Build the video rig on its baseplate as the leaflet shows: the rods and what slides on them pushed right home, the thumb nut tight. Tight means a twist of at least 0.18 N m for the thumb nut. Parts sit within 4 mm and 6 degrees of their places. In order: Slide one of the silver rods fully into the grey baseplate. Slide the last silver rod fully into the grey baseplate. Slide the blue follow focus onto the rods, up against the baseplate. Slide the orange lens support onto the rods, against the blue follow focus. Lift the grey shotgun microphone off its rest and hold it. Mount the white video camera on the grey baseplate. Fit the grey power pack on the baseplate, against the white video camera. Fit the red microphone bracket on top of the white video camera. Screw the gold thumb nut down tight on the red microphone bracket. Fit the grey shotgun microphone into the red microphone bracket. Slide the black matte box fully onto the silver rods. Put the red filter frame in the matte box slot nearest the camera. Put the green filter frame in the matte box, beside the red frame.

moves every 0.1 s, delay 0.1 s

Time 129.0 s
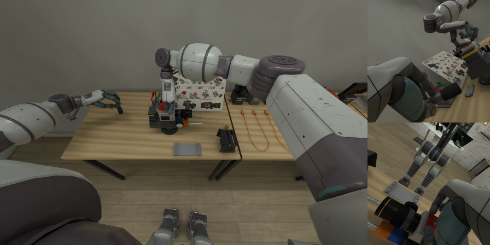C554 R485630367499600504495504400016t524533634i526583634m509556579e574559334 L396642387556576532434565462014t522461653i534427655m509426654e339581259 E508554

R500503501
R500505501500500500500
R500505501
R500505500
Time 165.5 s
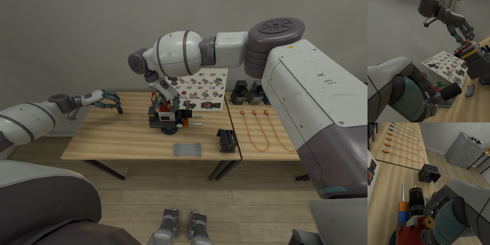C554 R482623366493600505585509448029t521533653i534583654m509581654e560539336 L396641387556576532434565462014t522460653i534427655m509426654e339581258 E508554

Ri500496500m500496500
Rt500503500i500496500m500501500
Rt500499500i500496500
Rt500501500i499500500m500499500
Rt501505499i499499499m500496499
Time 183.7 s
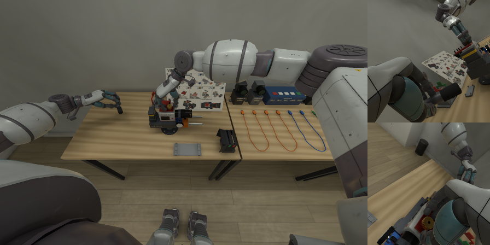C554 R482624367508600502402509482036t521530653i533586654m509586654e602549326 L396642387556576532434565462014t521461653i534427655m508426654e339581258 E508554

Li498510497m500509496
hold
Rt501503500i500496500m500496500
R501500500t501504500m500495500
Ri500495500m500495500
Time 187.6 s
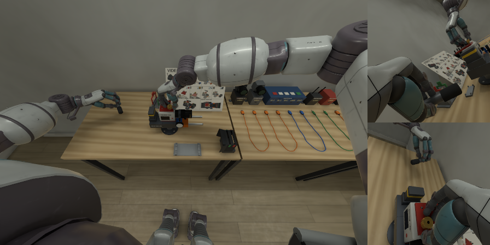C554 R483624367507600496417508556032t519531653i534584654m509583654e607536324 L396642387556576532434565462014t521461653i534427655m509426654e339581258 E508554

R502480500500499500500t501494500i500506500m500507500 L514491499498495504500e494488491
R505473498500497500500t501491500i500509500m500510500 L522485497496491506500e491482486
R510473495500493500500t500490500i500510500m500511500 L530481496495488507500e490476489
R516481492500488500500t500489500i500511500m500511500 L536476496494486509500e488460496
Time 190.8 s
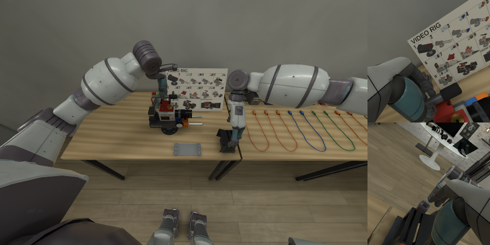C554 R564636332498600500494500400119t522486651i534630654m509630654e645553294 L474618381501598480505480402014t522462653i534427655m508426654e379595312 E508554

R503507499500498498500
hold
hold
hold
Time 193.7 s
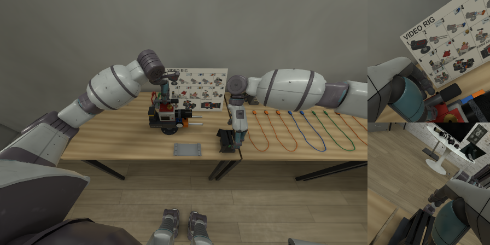C554 R567640331500600500500500400119t522486651i534630654m509630654e645554294 L476625380501598479504479402028t521468654i534420655m508419654e380598311 E508554

Lt500493500i500506500m501505500
Lt500494500i500506500m500505500
Lt500499500i500506500m500505500
Li500506500m500505500
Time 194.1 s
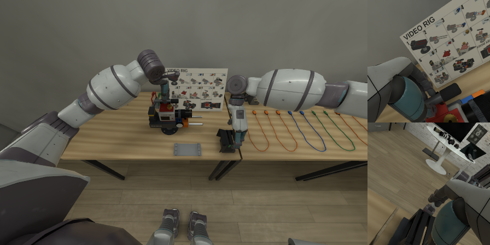C554 R567640331500600500500500400119t522486651i534630654m509630654e645554294 L476625380501598479504479402016t521461654i534426655m509425655e380598311 E508554

Lt500494499i499503499m500502499
Lt501485495i498504497m499503497
Lt502478493i498507496m499506496
Li499508497m499507497
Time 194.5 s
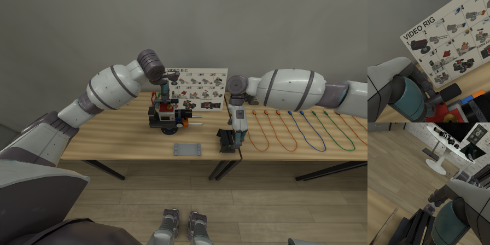C554 R567640331500600500500500400119t522486651i534630654m509630654e645554294 L476625380501598479504479402012t521459653i533427655m509426654e380598311 E508554

Lt502482495i499510497m499508497
R500500501 Lt502483495
hold
hold
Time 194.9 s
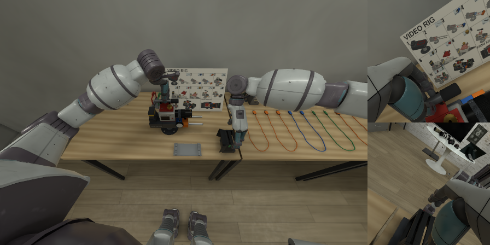C554 R567640331500600500500500400119t522486651i534630654m509630654e645554294 L476625380501598479504479402011t521458653i534428655m508426654e380598311 E508554

hold
hold
hold
hold
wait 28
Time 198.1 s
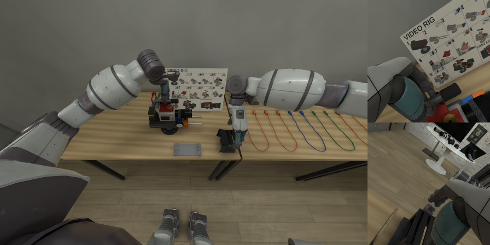C554 R567640331500600500500500400119t522486651i534630654m509630654e645554294 L476625380501598479504479402011t521458653i534428655m508427654e380598311 E508554

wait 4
Lt501489497i499506498m500504498
L499499500t500498500i500501500m500501500
Lt500501500i500499500m500499500
L500498500
Lt500500499i500499500m500499500
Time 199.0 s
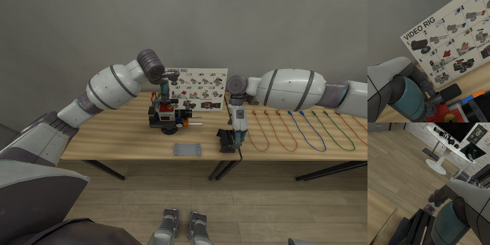C554 R567640331500600500500500400119t522486651i534630654m509630654e645554294 L476624380501598479504479402014t521460653i534427655m509425654e379598311 E508554

L500498500t500501500i500499500m500499500
Lt500504500i500496500m500496500
L500499500t500507500i500491500m500491500
Lt500507500i500491500
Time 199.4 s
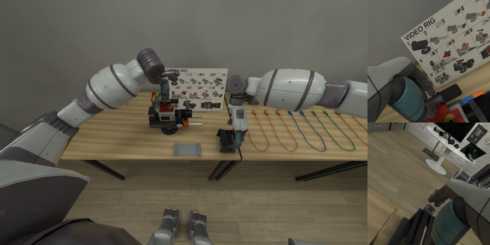C554 R567640331500600500500500400119t522486651i534630654m509630654e645554294 L476624380501598479504479402019t521463653i534424655m509422654e380598311 E508554

hold
hold
hold
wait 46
R501509501500499500500t500509502i500497501m500497500 L500493500
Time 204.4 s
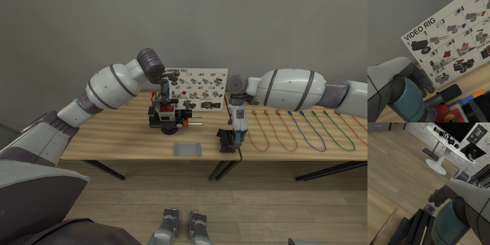C554 R567640331500600500500500400119t522486651i534630654m509630654e645554294 L476624380501598479504479402032t521468653i534416655m509416654e380598311 E508554

R501518501t500511502i500495501m500495500 L500484500
R501525501t500510501m500495500 L499473500500501500500e500487509
R500527500t500506500i500495500m500495500 L498465498500502501500e498483510
R500522500500500500500t500504500i500496500m500495500 L493465494501505500500
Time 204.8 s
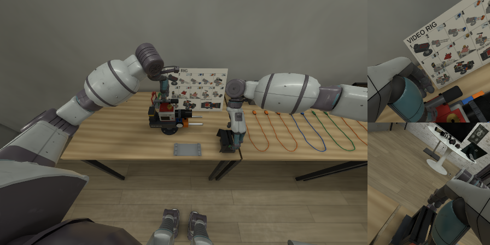C554 R567646332500600499501499400108t522497653i534625655m509625654e644557294 L476617380501598479503479402032t521468653i534416655m509416654e380595313 E508554

R500514500t500506500i500496500m500495500 L486471489503509500500
R499507499t500506500i500496500m500495500 L475477480505516500500
Rt500506500i500496500m500495500 L465479473506522499500
Rt499500500i500496500m500495500 L460482470506524498500
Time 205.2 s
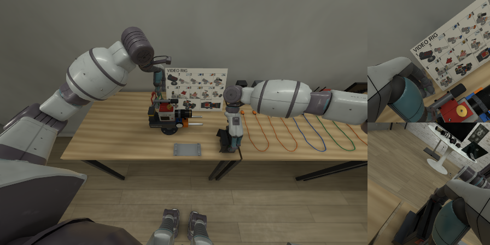C554 R567654332500600499501499400096t522503653i534619655m509619654e642561295 L470605375497599484489484402032t521468653i534416655m509416654e371588310 E508554

Rt499503500i499500500m500499500 L460483470506525497500
Rt500517500i500495501m500494500 L462485471506524497500
Rt501530499i499488502m500488500 L465486473506523497500
Rt502536497i499483501m500483499 L473489479504518497500
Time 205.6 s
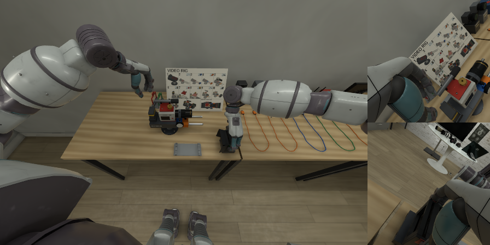C554 R567654332500600499501499400092t521505653i533617655m509617654e643561295 L454597364497600495455494411032t521468653i534416655m509416654e348575287 E508554

Rt502534497 L481491486502512497500
Rt502535497i499483501m500482499 L489496493501507498500
hold
L499500501499500499500
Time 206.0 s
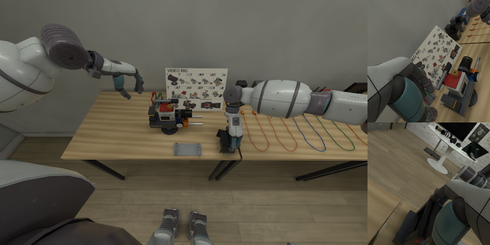C554 R567654332500600500501500400090t521506653i533616655m509616655e643561295 L445593358499600501438501421032t521468653i534416655m509416654e337559271 E508554

L500500501
hold
R500495500
R500488500
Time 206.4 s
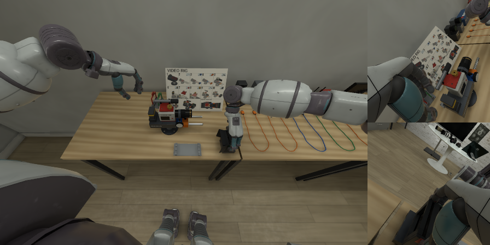C554 R567653332500600500501500400090t521506653i534616655m509616655e643561295 L445593357500600500438501422032t521468653i534416655m509416654e337558270 E508554

R499481501500503500500e503489499
R498476502500507500500e504487498
R497478505499513500500e506491495
R496483507500519501500e506495493
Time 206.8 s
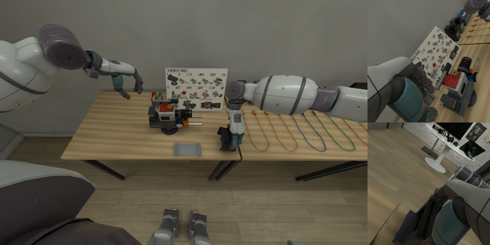C554 R567647332500600500496500400090t521506653i534616655m509616655e644557294 L445593357500600501438501421032t521468653i534416655m509416654e337558270 E508554

R495488509500525501500e508498490
R494488511500530500500e510498487
R493489512500533500500e512499486
R493489513501534501500e514498483
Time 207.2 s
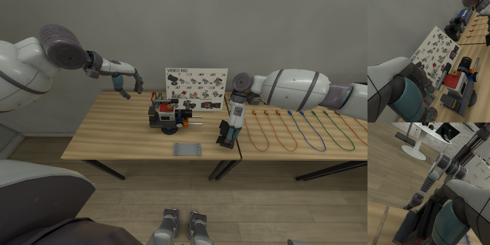C554 R565641336500600500462500408090t521506653i534616655m509616655e647555290 L445594358500600500438501421032t521468653i534416655m509416654e337558270 E508554

R493489513501534501500t503535497m499483499e514498481
R493487513501534501500e514496480
R493488512501534501500e514495480
R493489512501534501500e514495480
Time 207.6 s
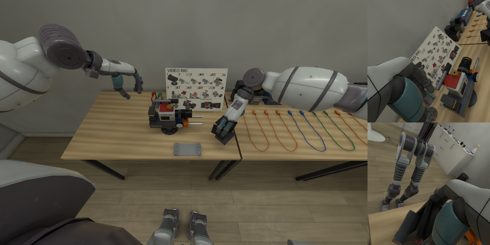C554 R561636342501600500422500438090t522506654i533616655m509616655e652554284 L445593358500600501438501421032t521468653i534416655m509416654e337558270 E508554

R493488513501534501500e513493480
R493488512501534501500e512492481
R492489512501534501500e511491483
R492488512501534501500e509490485
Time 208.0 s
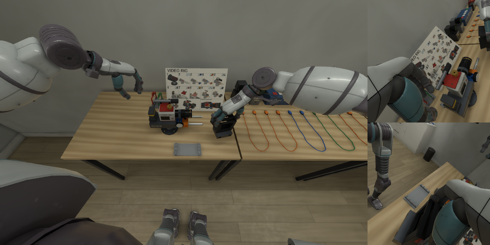C554 R558631347501600500401501483090t522506654i533616655m509616655e657551276 L445593357500600501438501421032t521468653i534416655m509416654e337558270 E508554

R492487512501533501500e508488487
R492488512501533501500e506487490
R492490511501532501500e504488494
R493489511502530501500
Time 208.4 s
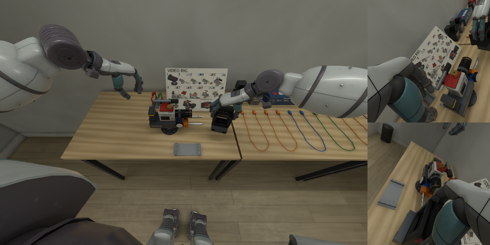C554 R555627353501600499405501533090t522506654i533616655m509616655e660546272 L445594358500600500438501421032t521468653i534416655m509416654e337558270 E508554

R493491510501529501500e501505498
R493493511501531500500e499522500
R493496511500532500500e496525505
R492497513501533500500e492518511
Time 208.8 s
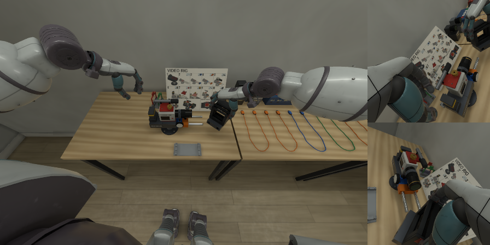C554 R552624357501600499429501571090t522506654i533616655m509616655e660548271 L445594357500600500438500421032t521468653i534416655m509416654e337558270 E508554

R492498514501533500500e488513517
R491499513501533500500e485512522
R492502511501530499500e484513524
R494506509501524499500e485513522
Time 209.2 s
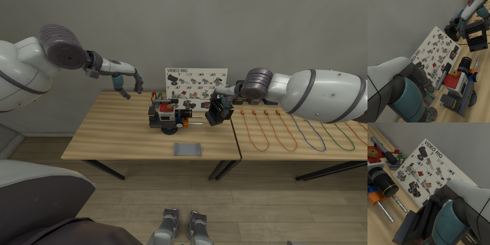C554 R549623363499600498471502596090t522506654i533616655m509616655e656555278 L445594358500600501438501421032t521468653i534416655m509416654e337558270 E508554

R496511507501518499500e487512517
R497519504501511499500e490513511
R498523502501506499500e493513506
R499523501t501535497i500483501e495512503
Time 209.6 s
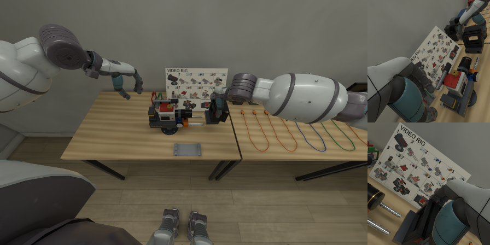C554 R548628366500600499499501600090t522506654i533616655m509616655e650560285 L445593357500600501438501421032t521468653i534416655m509416654e337558270 E508554

R500518500500501500500e498509501
R500508500e499504500
hold
hold
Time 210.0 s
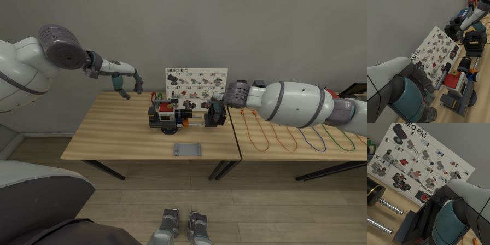C554 R547636366500600499501501600090t522506654i534616655m509616655e649564285 L445593357500600500438500421032t521468653i534416655m509416654e337558270 E508554

hold
hold
R495498500
R491498500500499500500
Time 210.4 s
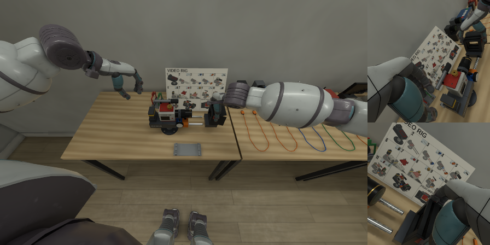C554 R547636366500600499501501600090t522506654i534616655m509616655e649564286 L445594357500600500438501421032t521468653i534416655m509416654e337558270 E508554

R491499500
R493500500
R496501500
R498501500
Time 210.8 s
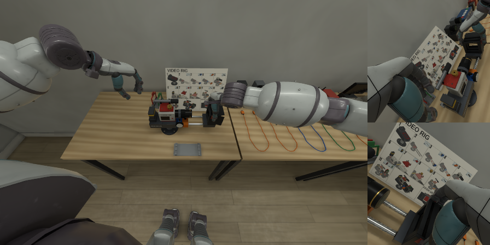C554 R544636366500600499500501600090t522506654i534616655m509616655e647565288 L445594357500600500438501421032t521468653i534416655m509416654e337558270 E508554

R497499500
R496498500
R497498500
R498498500
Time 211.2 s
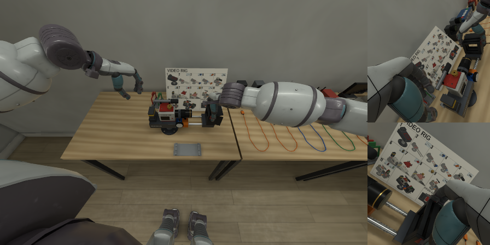C554 R542636366500600499500501600090t522506654i534616655m509616655e646565289 L445593357500600500438501421032t521468653i534416655m509416654e336558270 E508554

hold
hold
R493499500
R485499500
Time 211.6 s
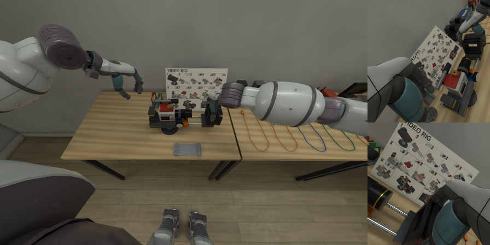C554 R542636366500600499500501600090t522506654i534616655m509616655e646565289 L445593357500600500438501421032t521468653i534416655m509416654e337558270 E508554

R476499500e485502517
R471499500e481503520
R468499500e479505521
R469500499500500501500e479506520
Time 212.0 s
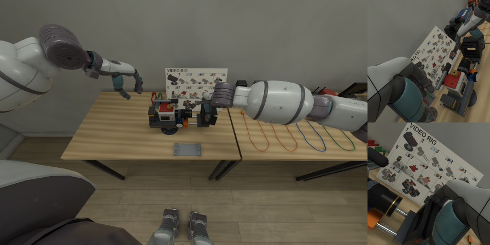C554 R533636366500600499500501600090t521506653i534616655m509616655e640567295 L445593357500600501438501421032t521468653i534416655m509416654e337558270 E508554

R476499499
R483499500
R488499500
R491499499
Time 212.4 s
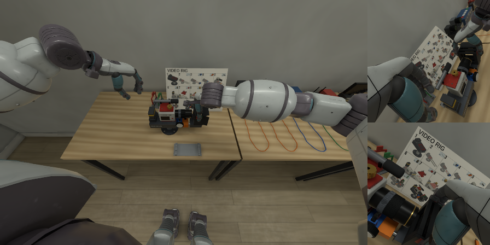C554 R523636366499600499501501600090t522506653i534616655m509616655e633569302 L445593357500600500438500421032t521468653i534416655m509416654e337558270 E508554

R495499500
hold
hold
hold
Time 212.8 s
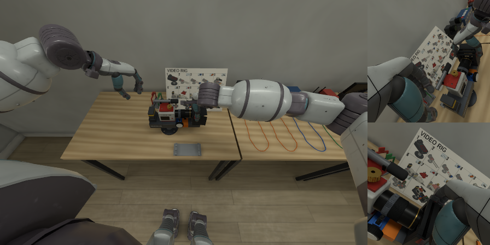C554 R520636366499600499501501600090t521506653i533616655m508616655e631570304 L445593357500600500438500421032t521468653i534416655m509416654e336558270 E508554

R499500500t503527498i500488501m500487499
R500501500t501509500i500496500m500495500
Rt500499500i500501500m500501500
hold
Ri500501500m500501500
Rt501500500i500501500m500501500
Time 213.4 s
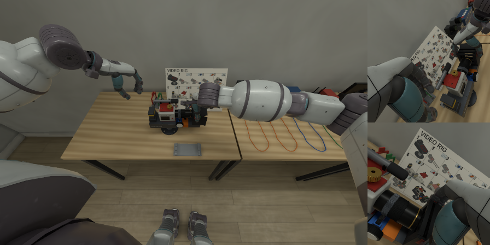C554 R520636366499600499501501600094t520503653i533618655m508618655e631570303 L445594357500600500438501421032t521468653i534416655m509416654e337558270 E508554

Rt501498500i500503500m500503500
Rt501492500i500505501m500507500
Rt501489500i500504501m500507500
Rt500492500i500503500m501504500
Rt500497500i500503499m501500500
